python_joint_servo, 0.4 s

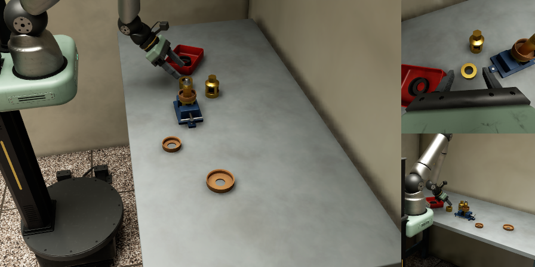R joints 3 41 21 142 -139 53 -14, 478 34 73, 66 -23 -71, -33 -94 0, 68. Torso joints 551. Camera 306 -1209 833, 15 75 -64, 98 -20 0
arm.servo_j([0.061, 0.719, 0.359, 2.471, -2.431, 0.926, -0.239])
arm.gripper.move(0.068)
torso.move(0.551)

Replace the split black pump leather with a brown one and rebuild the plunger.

arm.servo_j([0.075, 0.781, 0.338, 2.419, -2.481, 0.929, -0.242])
arm.gripper.move(0.065)
